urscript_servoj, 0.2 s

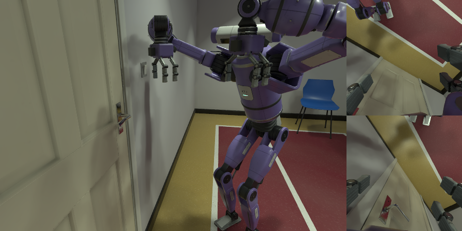R joints 136 71 -81 102 -66 97 -118, 545 -121 1169, 0 0 -100, 0 100 0, 128. L joints 148 99 -89 123 -58 101 -123, 420 249 1189, 0 0 -100, 0 100 0, 128. Torso joints 416. Camera 1035 739 1318, -51 -80 -32, -84 54 -1
servoj([2.3662, 1.2399, -1.4137, 1.7771, -1.1476, 1.7011, -2.0629]) # right
rq_move(0) # right
servoj([2.5872, 1.7301, -1.5521, 2.1440, -1.0201, 1.7703, -2.1539]) # left
rq_move(0) # left
set_torso([0.416])

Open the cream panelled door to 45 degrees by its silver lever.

rq_move(80) # left
